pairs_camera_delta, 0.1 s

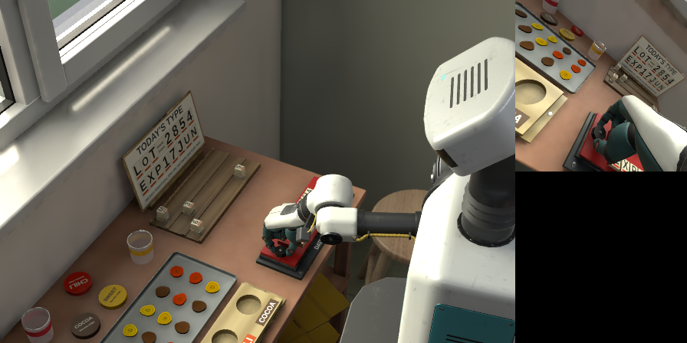R 51 172 1649, 1 75 66, -89 -30 34, 8, tips 11 31 124, 16 64 125, 7 44 65, -10 41 58, -21 40 52. Base. Camera 1275, -1 -74 -67

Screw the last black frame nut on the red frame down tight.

position x=+0 y=-1 z=+0 rotation rx=+0.3 ry=+3.5 rz=+2.8 grip=-8 thumb thumb_x=+11 thumb_y=+39 thumb_z=-20 index index_x=+8 index_y=-40 index_z=-22 middle middle_x=+0 middle_y=+1 middle_z=-2 ring ring_x=+0 ring_y=+0 ring_z=+0 little little_x=+0 little_y=+1 little_z=-1 | base forward=+0 left=+0 turn_left=+0.0
